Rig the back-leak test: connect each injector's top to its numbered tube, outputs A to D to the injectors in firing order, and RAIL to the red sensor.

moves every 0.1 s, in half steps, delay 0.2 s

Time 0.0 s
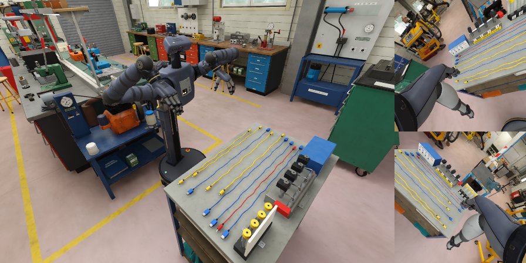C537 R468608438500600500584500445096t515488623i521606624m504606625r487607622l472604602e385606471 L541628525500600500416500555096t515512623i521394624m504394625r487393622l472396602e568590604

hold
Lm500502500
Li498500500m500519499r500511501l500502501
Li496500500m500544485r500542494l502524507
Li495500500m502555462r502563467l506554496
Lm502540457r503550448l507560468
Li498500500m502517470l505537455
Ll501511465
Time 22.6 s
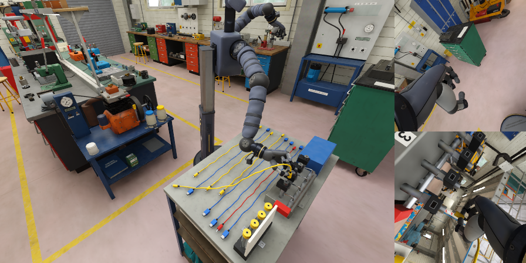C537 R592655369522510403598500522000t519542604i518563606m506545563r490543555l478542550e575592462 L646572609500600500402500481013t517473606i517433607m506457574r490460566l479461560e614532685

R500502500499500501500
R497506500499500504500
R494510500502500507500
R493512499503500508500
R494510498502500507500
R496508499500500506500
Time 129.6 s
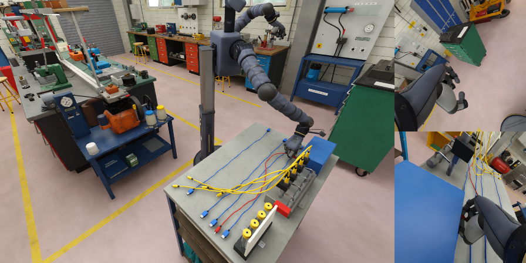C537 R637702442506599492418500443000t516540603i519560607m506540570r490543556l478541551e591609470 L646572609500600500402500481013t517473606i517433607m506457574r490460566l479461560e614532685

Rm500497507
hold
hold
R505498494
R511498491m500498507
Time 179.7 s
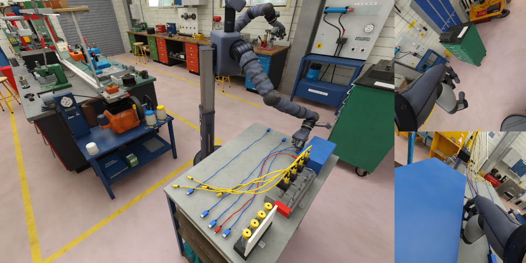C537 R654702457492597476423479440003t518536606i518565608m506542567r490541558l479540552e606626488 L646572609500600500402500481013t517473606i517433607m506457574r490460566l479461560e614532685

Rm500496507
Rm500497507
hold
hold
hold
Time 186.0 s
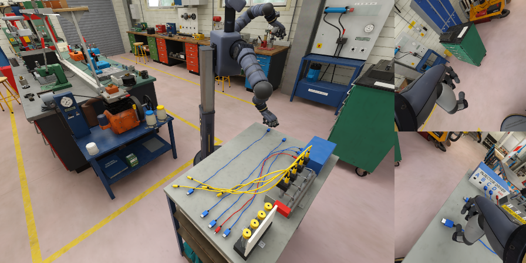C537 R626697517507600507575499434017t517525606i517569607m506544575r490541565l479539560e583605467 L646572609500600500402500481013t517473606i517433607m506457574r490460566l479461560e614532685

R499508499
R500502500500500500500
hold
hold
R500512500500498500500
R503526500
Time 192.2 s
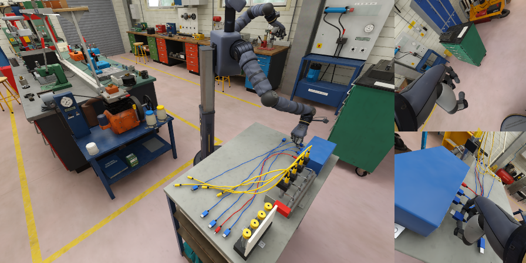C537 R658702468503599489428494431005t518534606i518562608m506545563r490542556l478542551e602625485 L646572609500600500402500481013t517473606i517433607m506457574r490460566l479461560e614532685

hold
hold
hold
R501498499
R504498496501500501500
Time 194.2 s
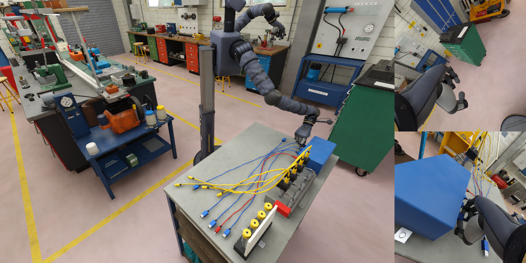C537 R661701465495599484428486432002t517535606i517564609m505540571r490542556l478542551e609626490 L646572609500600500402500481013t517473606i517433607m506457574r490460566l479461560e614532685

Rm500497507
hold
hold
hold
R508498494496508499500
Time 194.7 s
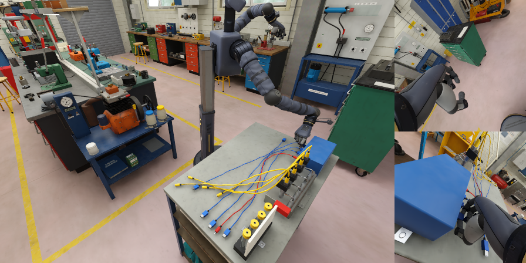C537 R661701465495599484428486432000t517535606i517564609m506535582r490542556l478542551e609626490 L646572609500600500402500481013t517473606i517433607m506457574r490460566l479461560e614532685

R511500491491516498500
R515500486491514498500
R519498485493508499500m500498505
R520498483m500498508
R520500483m500499508
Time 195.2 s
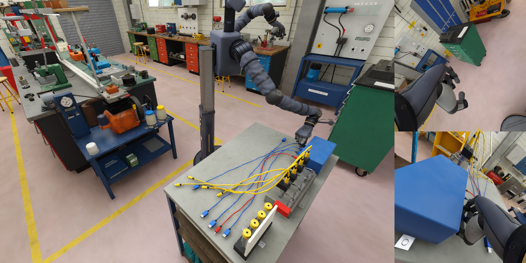C537 R662701464495598480422483439000t515536605i517565609m506534582r490542556l478542551e612627493 L646572609500600500402500481013t517473606i517433607m506457574r490460566l479461560e614532685

Rm500501510
Rt507525480i509463469
R508502494m500503505
Rm500505501
hold
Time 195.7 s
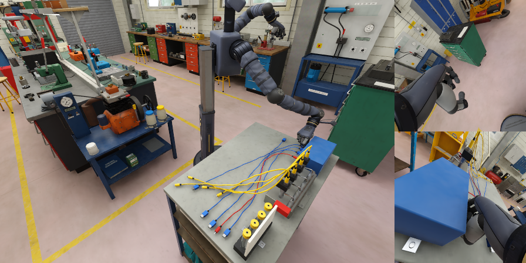C537 R664701463494598479422482440000t515538604i517566609m506531590r490542556l478542551e615626495 L646572609500600500402500481013t517473606i517433607m506457574r490460566l479461560e614532685

R509502492
R511502491m500498496
R512502489m500496494
R515502489m500495493
Rt506523483m500495496
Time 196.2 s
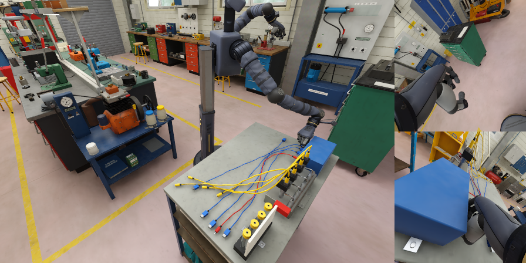C537 R665701463494598479422482440000t515539603i517567609m506534587r490542556l478542551e615626495 L646572609500600500402500481013t517473606i517433607m506457574r490460566l479461560e614532685

Rm500499500
Rm500501502
hold
hold
R503502497
R499498501
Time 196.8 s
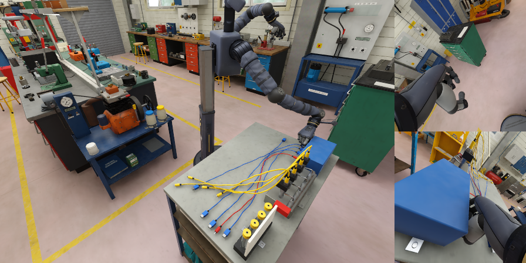C537 R665701462495597478422482440000t515540602i517568609m506532585r489542556l478542551e616626496 L646572609500600500402500481013t517473606i517433607m506457574r490460566l479461560e614532685

R497498503
hold
hold
hold
R499500501t504519487i507466477m500501501
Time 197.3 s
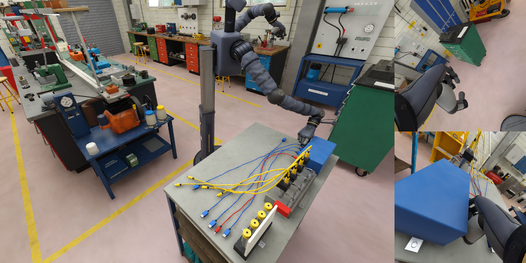C537 R665701462495598479422483440000t516539602i518568609m506532585r490542556l478542551e614626494 L646572608500600500402500481013t517473606i517433607m506457574r490460566l479461560e615532685

Rt501508496i502485494
Rt500499500i500501500m500500499
Rt500499500i500503500m500499500
Rt500497500i500504499
hold
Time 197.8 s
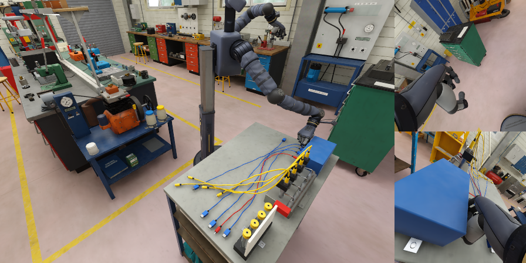C537 R665700462495598479422483440000t516538603i518568610m506533585r490542556l478542551e614626494 L646572608500600500402500481013t517473606i517433607m506457574r490460566l479461560e614532685

Rt500494501m500502498r500499502l500499501
Rt500494502i500500499m500505495r500498503
R499500501l500499501
R489504506497500503500t500498501r500500502l501500501
R479510511493500507500m500501499l501500502
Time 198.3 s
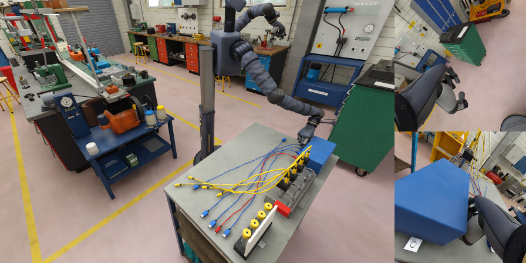C537 R665701463495598479422483440007t516531604i518571609m506535582r490541558l478541552e614626494 L646572609500600500402500481013t517473606i517433607m506457574r490460566l479461560e614532685

R484508510r500500501
R490506505i499500501r500500501
Rl500500501
hold
Rt500499501i500497500m500503498r500500502l501499502
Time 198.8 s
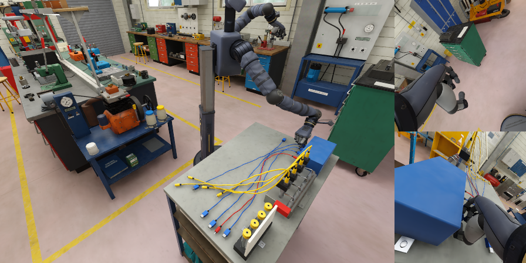C537 R661702464491597476423478440009t516530605i517570609m506537580r490541560l478540554e613628495 L646572609500600500402500481013t517473606i517433607m506457574r490460566l479461560e614532685

Rl501499502
Rt501501501i500496499m501506495r500499505l501499505
Rt501503501i501494499
Ri501494499
Ri500500499
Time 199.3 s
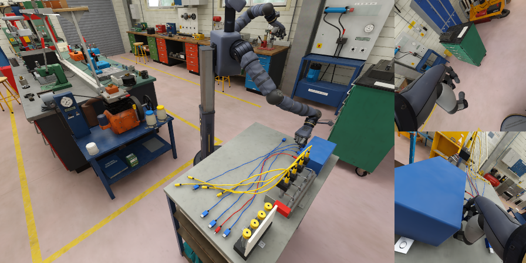C537 R661702464492597476423478440010t517530606i517567608m506542575r490540564l479539558e613628495 L646572609500600500402500481013t517473606i517433607m506457574r490460566l479461560e614532685

hold
Rt500501500
Rt500502500
Rt500502500
Rt500502500
Rt500502500
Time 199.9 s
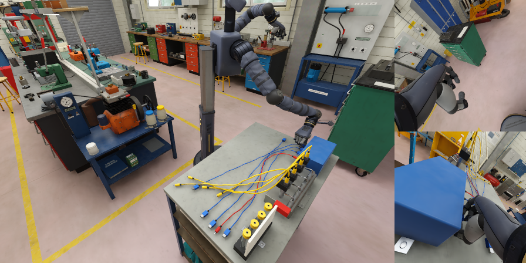C537 R661702464492597476423478440007t517533607i517566607m507544574r490540566l479539560e613628495 L646572609500600500402500481013t517473606i517433607m506457574r490460566l479461560e614532685

Rt501506496i501491497m500500499r500500499l500500499
Rt502513491i503485492m500500497r500500497l500500497
Rt502513491i503485492l501500497
Rt502514492i503486494m500500497r500500497
Rm500500497r500500497l501501497
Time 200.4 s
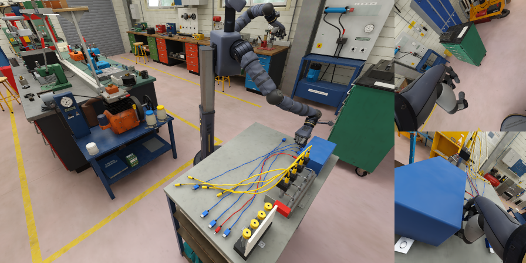C537 R661702464492597476423478440003t517535605i518563606m507544572r490540564l479539558e613628495 L646572609500600500402500481013t517473606i517433607m506457574r490460566l479461560e614532685

Rt502515492i503485493m500500497
Rt502519488i503482490m500500497r500500497l500500498
Rt502523484i503478486m500500497r500501497l500500498
Rt502524483i503477485m500500497l500500498
Rt503523484i505478485m500500497r500501498l500501498
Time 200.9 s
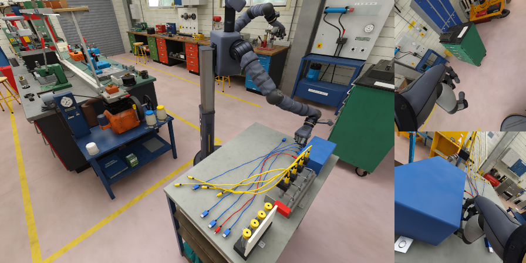C537 R661702465492597476423478440003t518536606i518563607m507544568r490540560l479540554e613628495 L646572609500600500402500481013t517473606i517433607m506457574r490460566l479461560e614532685

Rt504525482i506475482m500500497r500501498
Rt504527479i506473479m500501498l500501499
Rt504525482i506475482m500501498r500501499l500501499
Rt505527479i507473479r500501499
Rt505528478i506472478m499495504
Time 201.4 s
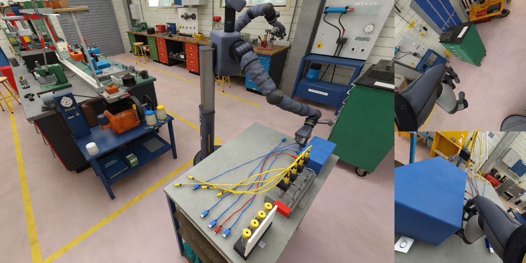C537 R662702464491597476423478440002t517537605i518563607m507544563r490541557l478541552e613628495 L646572609500600500402500481013t517473606i517433607m506457574r490460566l479461560e614532685

Rm499496508
Ri507471477m499497508
Rm500497508
R500500497500500500500m500496507
Rm500496507
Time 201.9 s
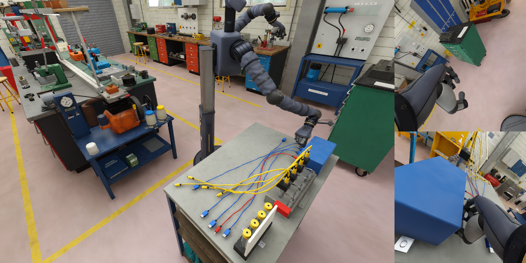C537 R662702464491597476423478440000t518537605i518564607m506540570r490542556l478542551e613628495 L646572609500600500402500481013t517473606i517433607m506457574r490460566l479461560e614532685

Rm500497507
hold
hold
hold
R502498494m500498505
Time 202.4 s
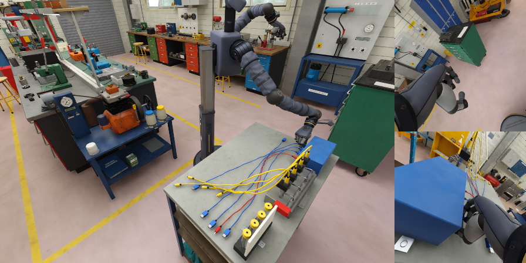C537 R662702464491597476423478440000t517538605i518564607m506534581r490542556l478542551e614628495 L646572609500600500402500481013t517473606i517433607m506457574r490460566l479461560e614532685

R507498493m500498507
R513498488m500498508
R520498483m500500508
R523498480m499502507
R523498477m499505505
hold
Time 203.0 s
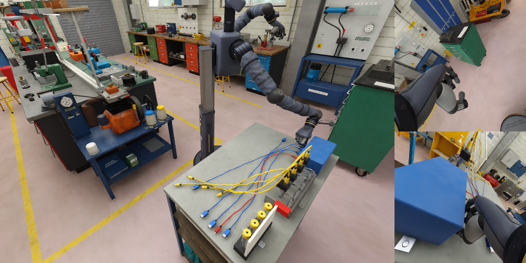C537 R663702464490597476423478441000t517538606i518564608m506530586r490542556l478542551e617627498 L645572609500600499402500481013t517473606i517433607m506457574r490460566l479461560e614532685

hold
hold
hold
R517500483
hold
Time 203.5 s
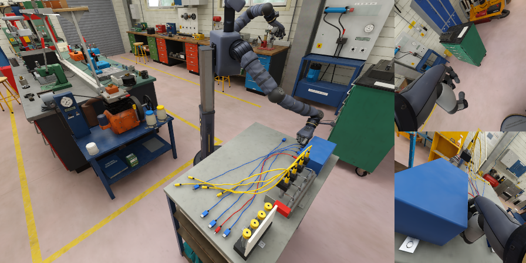C537 R664702463490596476423477441000t516539606i517565608m505532586r490542556l478542551e617627498 L646572609500600499402500481013t517473606i517433607m506457574r490460566l479461560e614532685

R507500493501500499500
R499498501
R497500503e492496485
hold
R497498503
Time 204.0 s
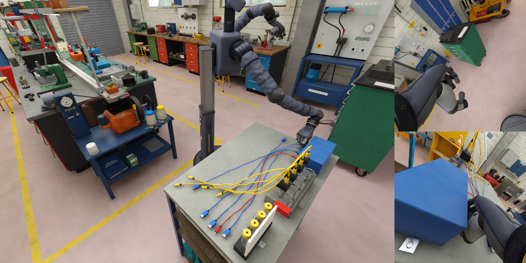C537 R663702463490597476423477441000t516539606i518565608m505532586r490542556l478542551e616627496 L647572608500600500402500481013t517473606i517433607m506457574r490460566l479461560e615532685

hold
hold
Rt504521484i505475484m501501499
Rt501508495i501490496m500501500
Rt500499500i500501500m500500501
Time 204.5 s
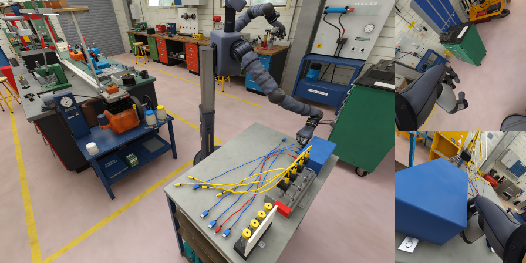C537 R663702463490597476423477441000t517539606i518565608m505532586r490542556l478542551e616627496 L647572608500600500402500481013t517473606i517433607m506457574r490460566l479461560e614532685

R499500501500500500500t500498500i500502500
Rt500497500i500504500
Rt500496501i500504500
Rt500489501i499507500m501504496r500500503l500499501
Ri499507500m501508489r500499504l501498505
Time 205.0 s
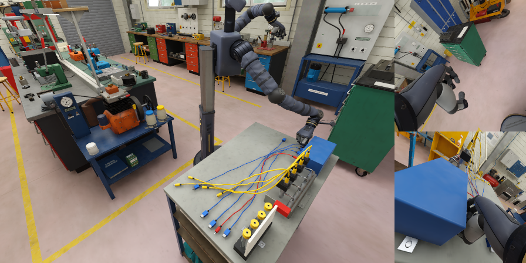C537 R663702464490597476423477441000t517536606i518567608m505532586r490542556l478542551e616627496 L646572609500600500402500481013t517473606i517433607m506457574r490460566l479461560e614532685

R499500499i498507499m501509491r500498507l500499504
Rt500498499m500505497l500499503
R499500499i499504500m500503499r500499504l500500502
R499492501501498499500i500500501m500502499
R498484506501496499500i500499501m500502498r500500502l501500502
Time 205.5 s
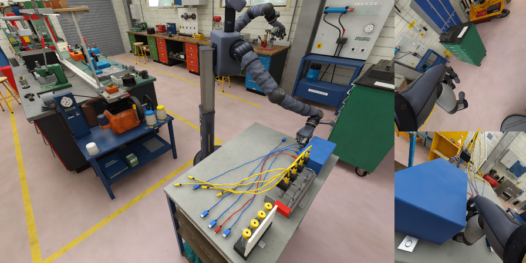C537 R663702464490597476423477441018t517525607i516575607m506541576r490540563l478540555e616627496 L646572609500600500402500481013t517473606i517433607m506457574r490460566l479461560e614532685

R497474513501492499500i500496500
R493466517503484500500i501494500l500500502
R490466523504472501500
R489474528504460501500
R486486531506450500500
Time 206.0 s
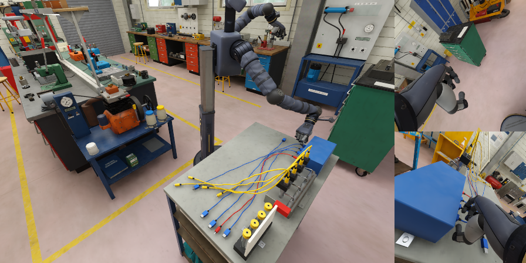C537 R662697466492597477427479435018t517525606i517572608m506543574r490540566l479540558e611625491 L646572609500600500402500481013t517473606i517433607m506457574r490460566l479461560e614532685

R486494531507444501500l501499501
R488498532508442499500
R488498532508440499500e466458457
R482496529508440499500e467448455
R476496527507440501500e467442455
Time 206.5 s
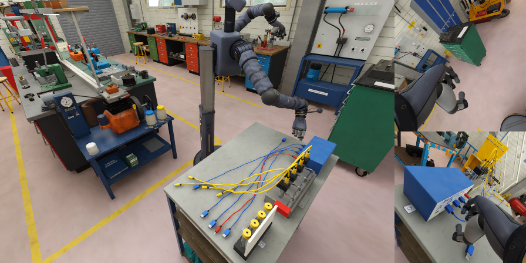C537 R659693475504598482470484406016t517525606i517569608m506543574r490540566l479539560e598617477 L646572609500600500402500481013t517473606i517433607m506457574r490460566l479461560e614532685

R468496525509440502500
R462496522510440501500
R460496521510440501500
R459498522510440504500
R463504521510444504500
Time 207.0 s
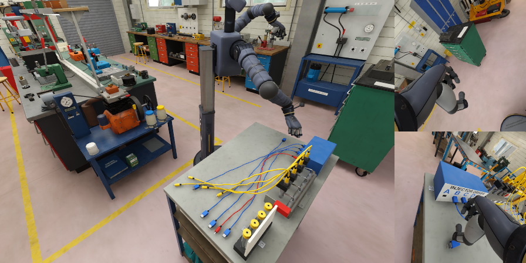C537 R653692482510599492520490403016t517525606i517569608m506543574r490540566l479539560e591603468 L646572609500600500402500481013t517473606i517433607m506457574r490460566l479461560e614532685

R467512519509450502500
R475524513507460501500
R486534507504470501500
R493532502503482500500
R497524500503492500500
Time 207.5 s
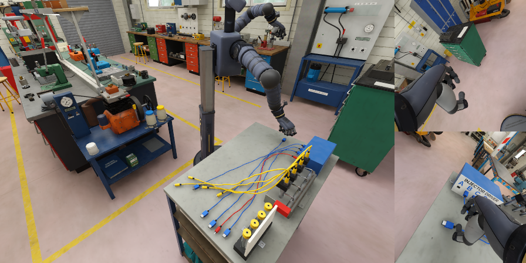C537 R643696488508600505566498425016t517525606i517569608m506543574r490540566l479539560e588589463 L646572609500600500402500481013t517473606i517433607m506457574r490460566l479461560e614532685

R500514500
R500506500
R500500500
hold
hold
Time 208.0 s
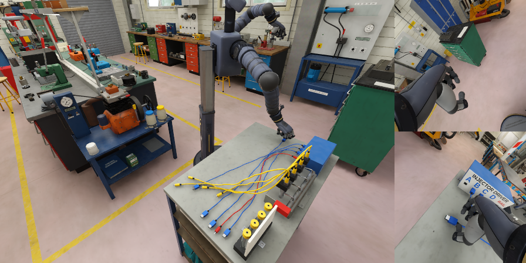C537 R642700488508599507571499429016t517525606i517569608m506543574r490540566l479539560e588591463 L646572609500600500402500481013t517473606i517433607m506457574r490460566l479461560e614532685

hold
R500506500
R500514500
R500524500
R500532500
R500532500
R500530500
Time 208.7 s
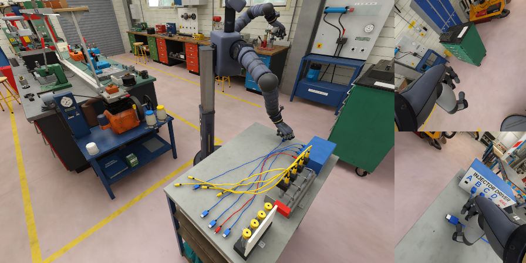C537 R642703488508599507570499429016t517525606i517569608m506543574r490540566l479539560e587594464 L646572609500600500402500481013t517473606i517433607m506457574r490460566l479461560e614532685

R500522500
R500514500
hold
hold
hold
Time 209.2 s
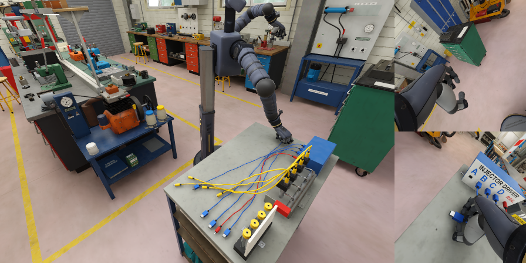C537 R642710488508599507570499429016t517525606i517569607m506543574r490540566l479539560e586600466 L646572609500600500402500481013t517473606i517433607m506457574r490460566l479461560e614532685

hold
Rt501504500i500495500
hold
hold
Rt500502501i500495501
Rt500502501
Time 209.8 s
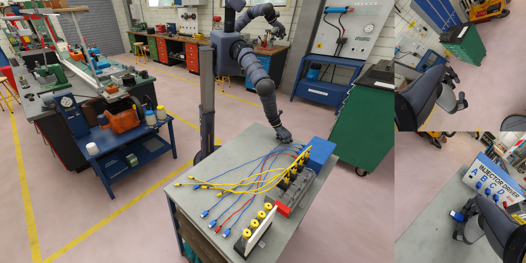C537 R642710488508599507570499429011t517528606i518565607m506543574r490540566l479539560e586600466 L646572609500600500402500481013t517473606i517433607m506457574r490460566l479461560e614532685

Ri500495500
Rt500503500i501495500
Rt500499500i500499500
Rt501512494i502488493m500500498r500500499l500501498
Rt503525485i505478483m500500497r500500497l500500497
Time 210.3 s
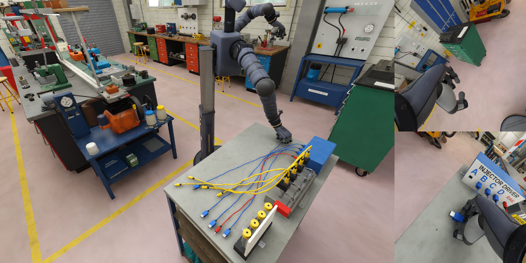C537 R643710488508599507570499429007t517530606i518560608m506543574r490540566l479539560e586600466 L646572609500600500402500481013t517473606i517433607m506457574r490460566l479461560e614532685

Rt505532478i507472476m500500497
Rm500500497r500500497l501500497
Rt505533476i508470474m500500497r500500497
Rm500500497l501501498
Rt504531476m500500497r500500497l500500498
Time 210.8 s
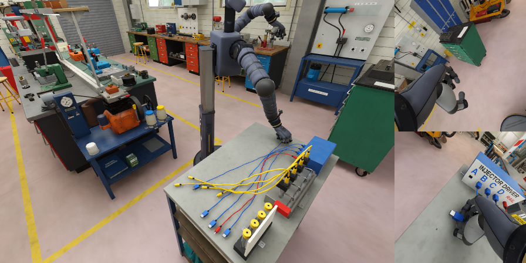C537 R642710488508599507570499429005t518533606i518561608m506543570r491540562l479539556e586600466 L646572609500600500402500481013t517473606i517433607m506457574r490460566l479461560e614532685

hold
Ri508468473m500500497r500501497l500500498
R501500499
R501492499
R501482499500504500500m500501498r499501499l500501499
R500470500500510500500
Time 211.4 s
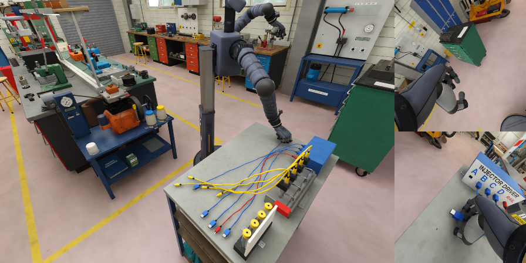C537 R642710488508599507570499429004t519534606i518562608m506543565r491541558l479540553e586600465 L646572609500600500402500481013t517473606i517433607m506457574r490460566l479461560e614532685

R504462501500518500500
R510458498499528499500m500501499r500501499l500501499
R518462495497538500500
R525470493499548501500
R529480494499554501500
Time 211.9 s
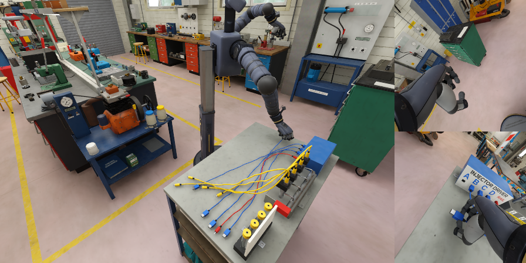C537 R644701487509599505557498418004t519534606i518563608m506545563r490542556l478541551e588596465 L646572609500600500402500481013t517473606i517433607m506457574r490460566l479461560e614532685

R529486494499558501500
R532490494497560500500e523552526
R534496492497560500500
R535502491497560500500
R533506489499562501500
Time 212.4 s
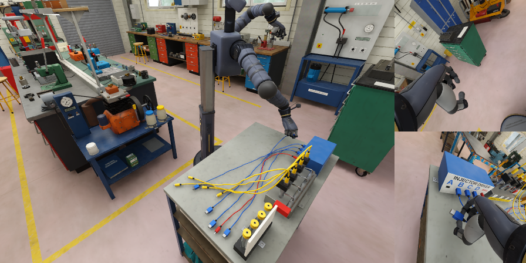C537 R651696485509600499514498401005t519534606i518563608m506545563r490542556l478541551e591606469 L646572608500600500402500481013t517473606i517433607m506457574r490460566l479461560e614532685

R530510487499560501500
R527514484497560500500
R526516483497558500500
R523516480497552500500
R520514480497542500500
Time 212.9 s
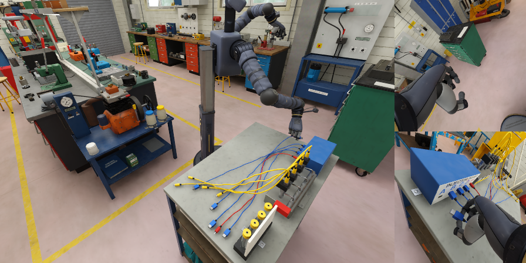C537 R660699481506600492453496412005t519534606i518563608m506545563r490542556l478541551e602623483 L646572609500600500402500481013t517473606i517433607m506457574r490460566l479461560e614532685

R519510482497530500500
R515506486500518500500
R509502490500508500500
R504500493
R503500497499500499500
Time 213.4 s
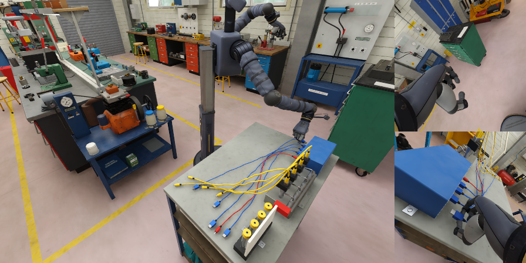C537 R665702477502599490429495430005t519534606i518563608m506545563r490542556l478541551e608627490 L646572609500600500402500481013t517473606i517433607m506457574r490460566l479461560e614532685

hold
hold
R504496498
R508496494
R509496492
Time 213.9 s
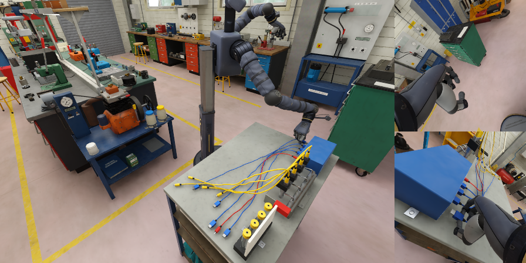C537 R666702476503599490428495431005t519534606i518563608m506545563r490542556l478541551e609627490 L646572609500600500402500481013t517473606i517433607m506457574r490460566l479461560e614532685

R508496494t503529476i508467472r500501500
R505496497
hold
hold
hold
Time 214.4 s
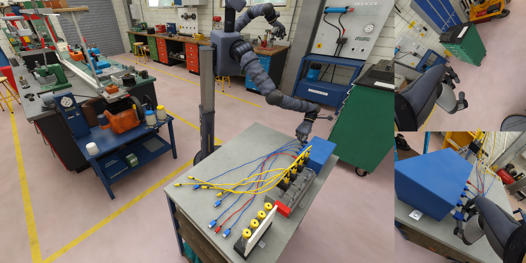C537 R668701474503599490428495431005t519534606i518563608m506545563r490543556l478541551e611626491 L646572609500600500402500481013t517473606i517433607m506457574r490460566l479461560e614532685

R501500499501498501500
R504500496500498503500
R508500494496500504500
R509502492492500509500
R508500494491500510500
R508498494491500508500
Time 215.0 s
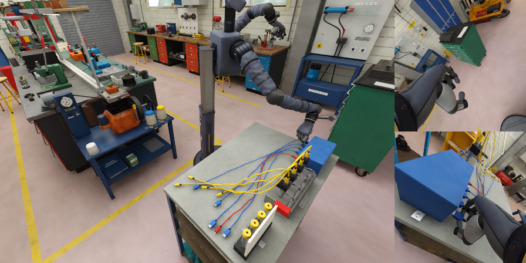C537 R669701473499599487429490430004t519535606i518563608m506545563r490543556l478541551e614626494 L646572608500600500402500481013t517473606i517433607m506457574r490460566l479461560e614532685

Rt502528478i508466471
hold
hold
hold
Rt505526479i509465470m499495505
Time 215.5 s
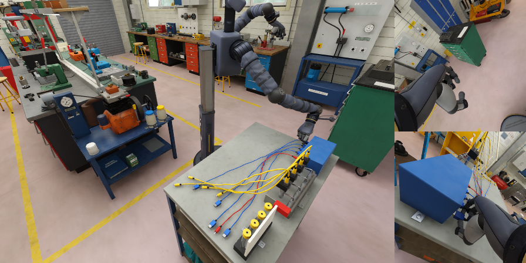C537 R669701472495599483429485431004t516536605i518565608m506545563r490543556l478541551e616627496 L646572609500600500402500481013t517473606i517433607m506457574r490460566l479461560e614532685

Rm500496508
R505500497500498500500m500497508
Rm500497508
Rm500496507
Rm500496506
Rm500497507
